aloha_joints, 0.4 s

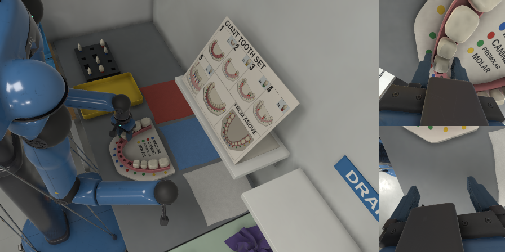R joints 27 -11 117 21 -114 -106, 340 -263 138, 2 36 -93, 100 -5 0, 94. L joints -28 -15 108 0 -93 66, 311 91 52, 0 0 -100, 61 -79 0, 40. Torso joints 772. Base. Camera 163 -695 1252, 30 50 -81, 92 -38 10
[-0.495, -0.259, 1.883, 0.000, -1.621, 1.150, 0.43, 0.464, -0.183, 2.041, 0.368, -1.984, -1.853, 1.00, 0.772, 0.000, 0.000, 0.000]

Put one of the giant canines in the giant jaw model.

[-0.495, -0.260, 1.893, 0.001, -1.630, 1.149, 0.43, 0.464, -0.183, 2.041, 0.367, -1.983, -1.853, 1.00, 0.772, 0.000, 0.000, 0.000]
